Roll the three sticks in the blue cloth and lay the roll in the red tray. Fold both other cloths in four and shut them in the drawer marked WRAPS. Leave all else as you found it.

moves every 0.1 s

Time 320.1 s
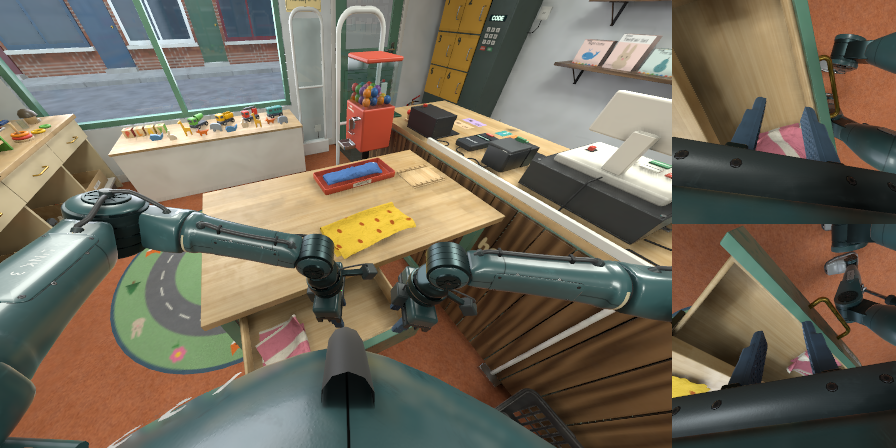C544 R531629304479598502489500401040e613562279 L502629307521598498489500401040e417556308 E502544

B503494500
B503493500
B504493500
B505493500
B505492500
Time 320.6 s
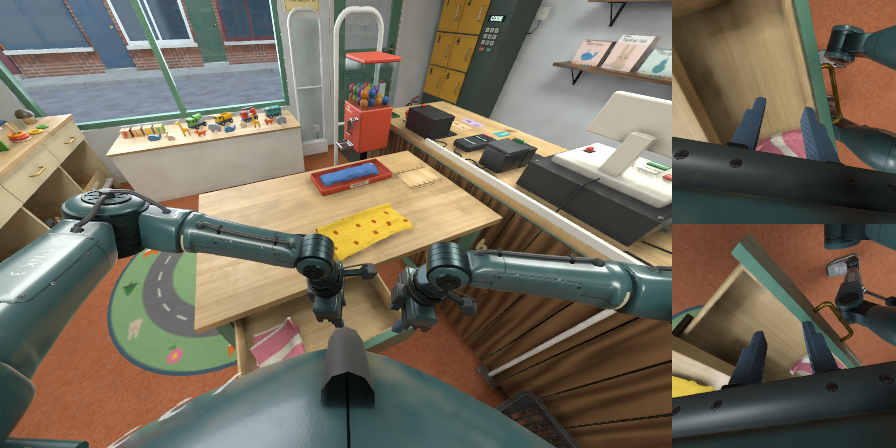C544 R531629304479598502489500401040e613562279 L502629308521598498489500401040e418556308 E502544

B504492500
B504491500
B505491500
B506491500
B506491500
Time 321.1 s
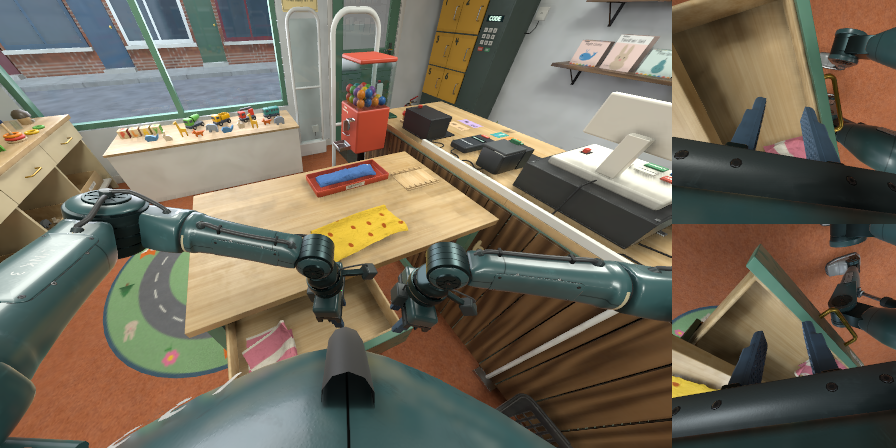C544 R531629304479598502489500401040e613562279 L502629307521598498489500401040e417556308 E502544

B505491500
B505491500
B505491500
B505491500
B505491500
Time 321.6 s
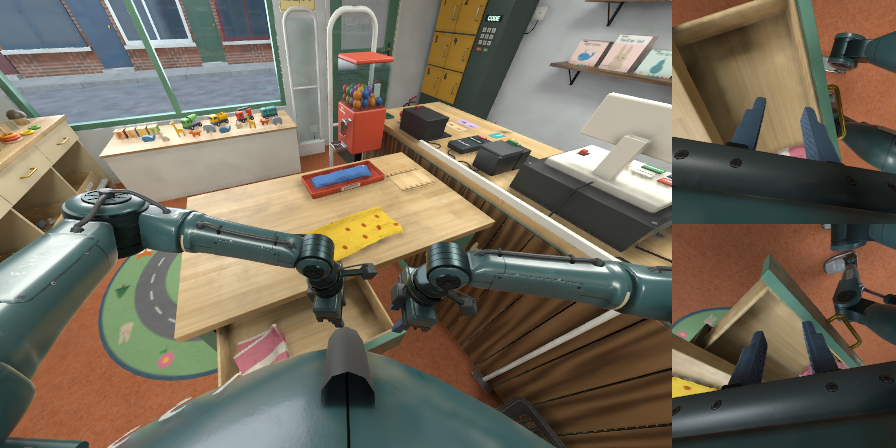C544 R531629304479598502489500401040e613562279 L502629307521598498489500401040e417556308 E502544

B505491500
B504492500
B504493500
B504494500
B503494500
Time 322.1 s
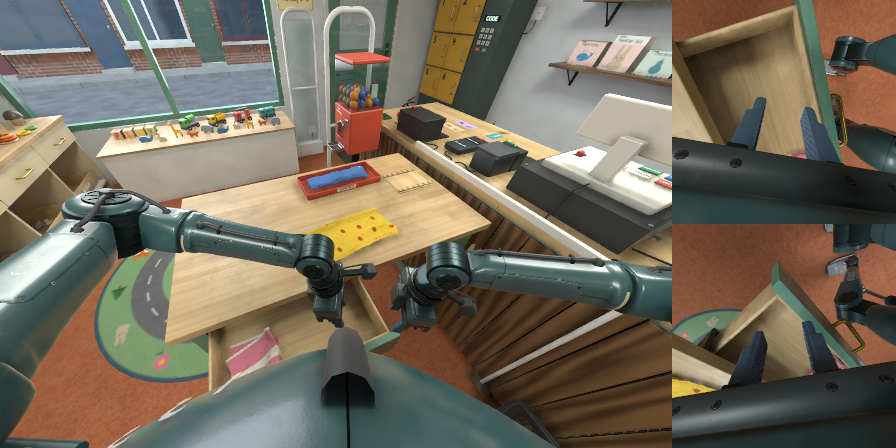C544 R531629304479598502489500401040e613562279 L502629308521598498489500401040e417556308 E502544

B503495500
B502496500
B502496500
hold
B501498500
